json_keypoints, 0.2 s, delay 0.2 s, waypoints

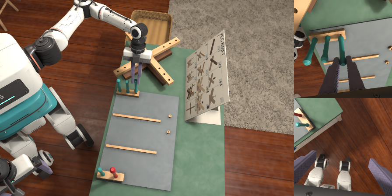R 436 -61 328, 0 0 -100, 0 -100 0, 128. L 245 529 154, 29 -32 -90, 74 67 0, 17. Base. Camera 766 149 1172, -35 31 -88, 63 78 2
{"right": {"points": [436.1, -60.9, 447.7, 436.2, 13.2, 327.7, 436.1, -134.8, 327.6]}, "left": {"points": [210.6, 567.8, 262.1, 259.3, 542.0, 153.8, 231.6, 516.9, 153.8]}, "base": [0.0, 0.0, 0.000]}

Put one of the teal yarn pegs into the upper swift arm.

{"right": {"points": [436.2, -60.4, 447.5, 436.3, 13.7, 327.5, 436.2, -134.3, 327.4]}, "left": {"points": [187.8, 612.5, 322.5, 235.6, 589.0, 214.5, 223.5, 573.1, 214.4]}, "base": [-1.3, 0.0, 0.000]}
